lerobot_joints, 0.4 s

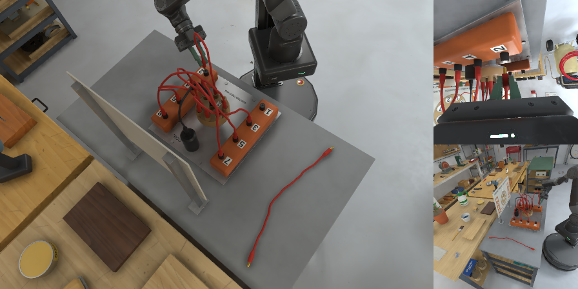R joints 88 30 87 54 91 57, 213 -378 129, 80 31 -52, -36 93 0, 13. Torso joints 342. Base. Camera 970 -370 981, -43 -2 -90, 17 98 -10
{"j1.pos": 88.2, "j2.pos": 29.9, "j3.pos": 87.2, "j4.pos": 53.9, "j5.pos": 90.9, "j6.pos": 57.0, "grip.pos": 12, "t1.pos": 342.4, "forward.pos": 0.0, "left.pos": 0.0, "turn_left.pos": 0.0}

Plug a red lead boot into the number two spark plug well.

{"j1.pos": 88.0, "j2.pos": 30.1, "j3.pos": 87.5, "j4.pos": 53.9, "j5.pos": 90.8, "j6.pos": 56.7, "grip.pos": 0, "t1.pos": 342.4, "forward.pos": 0.0, "left.pos": 0.0, "turn_left.pos": 0.0}
